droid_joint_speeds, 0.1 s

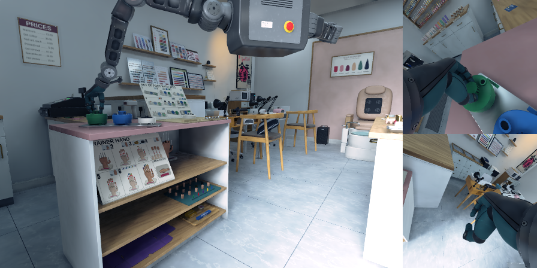R joints 97 70 -74 110 76 -82 40, 544 -333 1260, 1 0 -100, 100 -1 1, 11, tips 17 29 107, 17 65 108, 7 44 74, -10 40 66. L joints -10 107 -58 86 21 -13 130, 267 788 879, -1 0 -100, -51 -86 0, 29, tips 17 -23 124, 24 -66 126, 6 -66 125, -11 -44 55. Torso joints 429. Base. Camera -900 531 916, 96 -25 -15, -25 -97 0

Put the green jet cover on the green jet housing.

[0.00, 0.00, 0.00, 0.00, 0.00, 0.00, 0.00, 0.89, 0.000, 0.000, 0.000, 0.000, 0.000, 0.000, 0.000, 0.000, 0.000, 0.000, 0.000, 0.000, 1.04, -0.12, -0.82, -0.13, -1.07, 0.41, 0.18, 0.86, 0.000, 0.000, 0.000, 0.000, 0.000, 0.000, 0.000, 0.000, 0.000, 0.000, 0.000, 0.000, 0.000, 0.000, 0.000, 0.00]
